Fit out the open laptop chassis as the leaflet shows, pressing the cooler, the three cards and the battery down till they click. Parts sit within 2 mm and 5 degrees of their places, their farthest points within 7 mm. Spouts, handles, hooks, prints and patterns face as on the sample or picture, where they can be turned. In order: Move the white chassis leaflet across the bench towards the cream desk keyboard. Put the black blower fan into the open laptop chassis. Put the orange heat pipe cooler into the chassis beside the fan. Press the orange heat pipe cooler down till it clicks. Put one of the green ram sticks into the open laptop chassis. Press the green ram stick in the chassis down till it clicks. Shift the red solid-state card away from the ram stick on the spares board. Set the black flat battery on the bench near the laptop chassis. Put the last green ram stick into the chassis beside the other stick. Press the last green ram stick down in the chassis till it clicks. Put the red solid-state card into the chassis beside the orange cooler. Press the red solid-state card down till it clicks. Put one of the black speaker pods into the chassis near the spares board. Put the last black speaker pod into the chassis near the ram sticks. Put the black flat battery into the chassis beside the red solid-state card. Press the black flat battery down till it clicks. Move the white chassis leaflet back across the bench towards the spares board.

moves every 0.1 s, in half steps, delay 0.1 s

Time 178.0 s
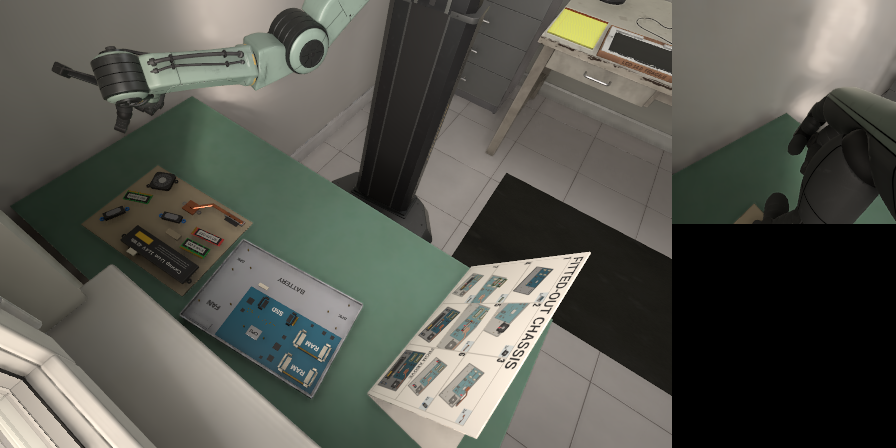C555 R397652418459591507514498599029t522523628i522590630m508552589r487548580e490612432

R500542500e500542500
R500542500e500542500
R500540500e501542498
R500542500e501542498
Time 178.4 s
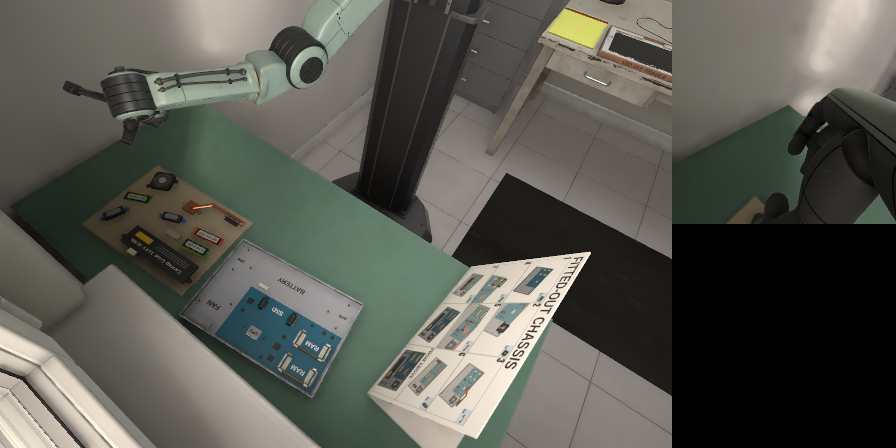C555 R397662418459591508514498599029t522523628i522590630m508552589r487548580e490622432

R500540500e501542498
R500540500e501542498
R500542500e501542498
R500544500e503542499
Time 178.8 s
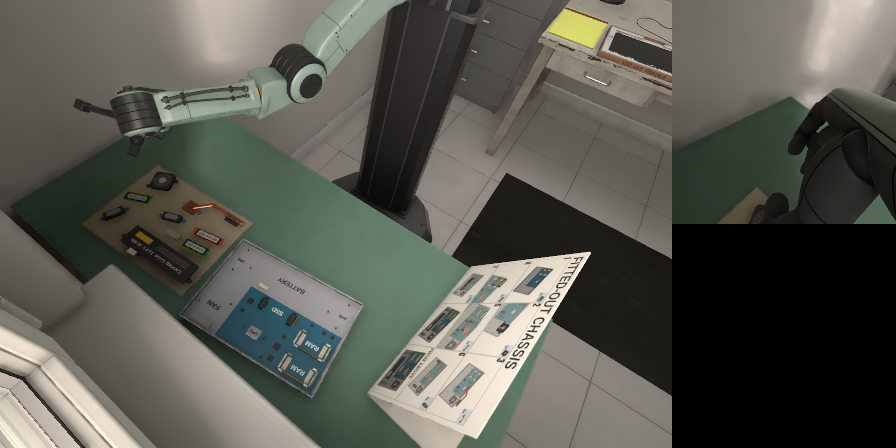C555 R397671418459591508514498599029t522523628i522590630m508552589r487548580e490631432

R500542500e503542499
R502540501e501542498
R502538501e501542498
R500540500e501540498
